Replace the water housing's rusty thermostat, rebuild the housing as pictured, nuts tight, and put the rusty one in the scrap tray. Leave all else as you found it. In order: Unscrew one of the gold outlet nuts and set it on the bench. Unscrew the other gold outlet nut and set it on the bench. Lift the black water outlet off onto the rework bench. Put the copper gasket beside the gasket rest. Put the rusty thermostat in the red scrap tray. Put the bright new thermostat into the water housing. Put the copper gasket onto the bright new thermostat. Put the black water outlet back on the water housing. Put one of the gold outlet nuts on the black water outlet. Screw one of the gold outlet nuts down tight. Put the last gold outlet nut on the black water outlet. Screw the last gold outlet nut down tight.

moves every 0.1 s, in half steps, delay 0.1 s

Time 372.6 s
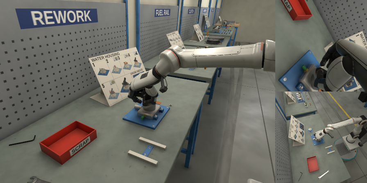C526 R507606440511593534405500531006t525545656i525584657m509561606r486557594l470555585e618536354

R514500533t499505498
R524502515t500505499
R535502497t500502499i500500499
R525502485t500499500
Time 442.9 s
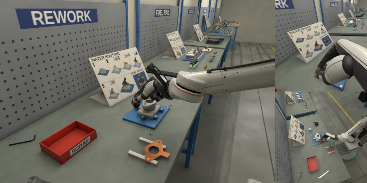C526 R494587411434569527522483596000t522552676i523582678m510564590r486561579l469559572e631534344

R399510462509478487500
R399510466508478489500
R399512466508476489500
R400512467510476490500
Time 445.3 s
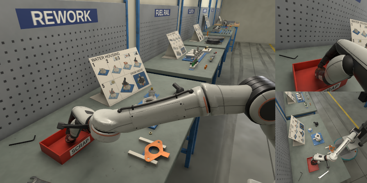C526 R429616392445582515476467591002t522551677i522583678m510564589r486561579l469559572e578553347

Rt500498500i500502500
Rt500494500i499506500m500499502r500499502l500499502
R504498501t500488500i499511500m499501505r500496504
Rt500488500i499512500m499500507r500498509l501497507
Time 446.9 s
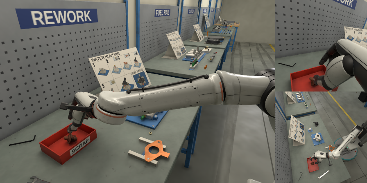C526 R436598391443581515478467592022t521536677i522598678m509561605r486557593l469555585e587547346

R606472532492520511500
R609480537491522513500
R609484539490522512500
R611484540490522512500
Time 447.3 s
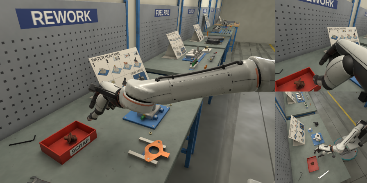C526 R460590398438576519495472596022t521536677i522598678m509561605r486558593l469555585e610537346

R611484538490522510500
R609484537490524510500
R606486541490524510500
R604488544492524511500
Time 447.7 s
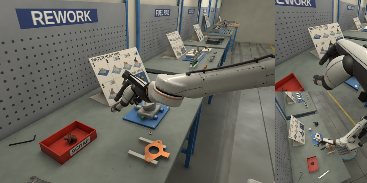C526 R484586407433571524513480597022t521536677i522598678m509561605r486558593l469555585e629534344

R600490554492524511500
R594492561492522509500
R584498573493520507500
R576502584495522507500
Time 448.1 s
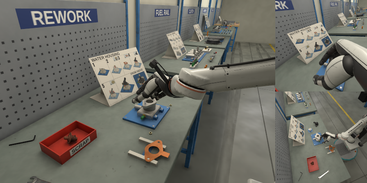C526 R502584417432567529528487595022t521536677i522598678m509561605r486558593l469555585e639534342

R564506592497520506500
R557508596497518504500
R550510599497518504500
R548512599499518504500
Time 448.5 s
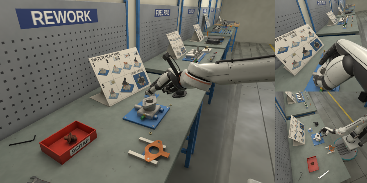C526 R518585440433565536542493590022t521536677i522598678m509561605r486558593l469555585e640534339

R546516598499518504500
R542518600499518504500t500503500i500497500
R538528599499518504500t500505500i500495500
R536536599499518504500t500505500i500495500
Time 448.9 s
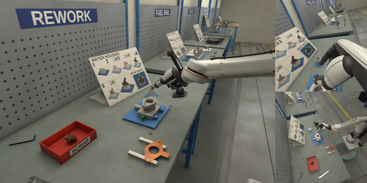C526 R526588459435563542551496586022t521536677i522598678m509561605r486558593l469555585e635534342

R530546597499516504500t500505500i500494500
R523554594500514502500t500501500i500498500
R518558587502514502500t500506498i500493498m500500499r500500499l501500498
R516556578502512502500t499500500i500498500m500500501r500500501l501500500
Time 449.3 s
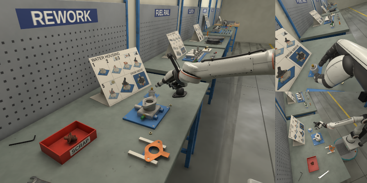C526 R533599483439563548561499579013t522542677i522591678m509562605r486558593l469555585e623535355

R511542557502510502500t500505499i500493499m500500499r500500499l501500499
R509528536500508502500t501509498i501490498m500500496r500500496l500500496
R505512517t500499500i500499500m500500501r500500501l500500501
Rt499496501i499505501
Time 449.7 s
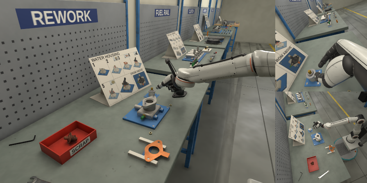C526 R535607494440562551565500576004t522547675i523584677m509561603r486557592l470556583e618537361

Rt499494502r500500503l500500503
hold
hold
R502498500
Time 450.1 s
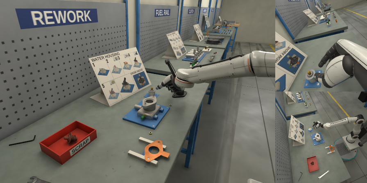C526 R535608495441562551566500575010t521544677i522588678m509562606r486557594l469555585e618537361

R500500502
R493504507
R483508513
R473512521
R468516527502500500500
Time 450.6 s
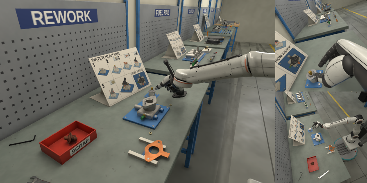C526 R533609497441562551566500575010t521544677i522588678m509562606r486557594l469555585e616538363

R473516523
R480512519
R485508513
R488510510
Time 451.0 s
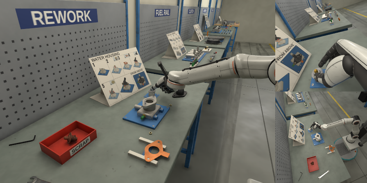C526 R527612502441562552566500575010t521544677i522588678m509562606r486557594l469555585e610541369

R490508510
R492508509i500501500m499500500l501500500
R495504505
hold
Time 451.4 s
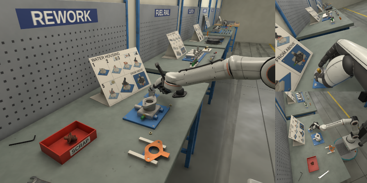C526 R524615505441562552566500575010t521544677i522589678m509562606r486557594l470555585e607543372

hold
Rt500503500i500498500
Rt500506500i501496500
hold
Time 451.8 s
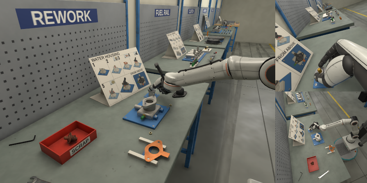C526 R524615505441562552566500575008t521545677i522588678m508562606r486557594l470555585e607543373

Rt500505500i501496500
Rt500505500i501496500
Rt500505500i500496500
R502498498t500501500i499500500
